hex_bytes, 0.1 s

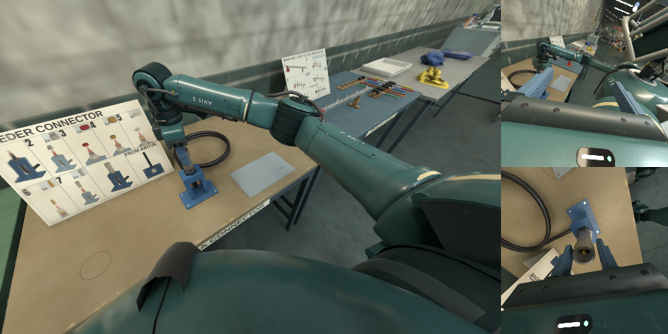R -199 339 370, 0 100 1, 39 1 -92, 43. L -285 45 -39, 68 7 73, 73 -9 -67, 110. Base. Head -21 47. Camera 542, 0 73 69, 100 0 0

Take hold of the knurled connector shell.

80080080080080080095D800800800800800800000800800800800800
